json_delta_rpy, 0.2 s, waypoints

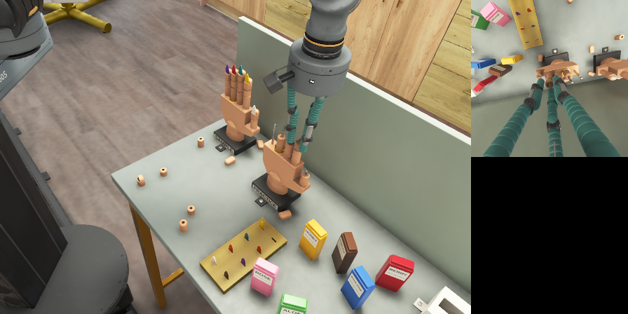R 717 15 203, 0 0 -100, -97 23 0, 21. Base. Camera 625 -529 682, -5 70 -71, 99 11 4

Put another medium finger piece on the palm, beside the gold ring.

{"arm": {"position": {"x": -0.8, "y": 0.6, "z": 17.0}, "rotation": {"roll": 0.0, "pitch": 0.0, "yaw": 0.1}}}
